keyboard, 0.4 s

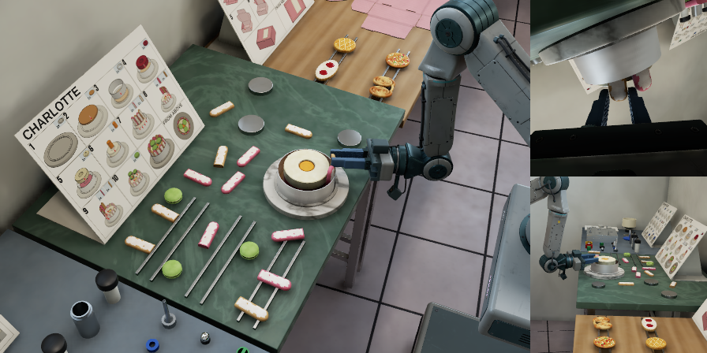R 154 979 950, -100 -3 2, -2 -25 -97, 26. Base. Camera 1065, 0 74 67, 100 1 0

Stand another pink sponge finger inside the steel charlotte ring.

> a1 r9 s5
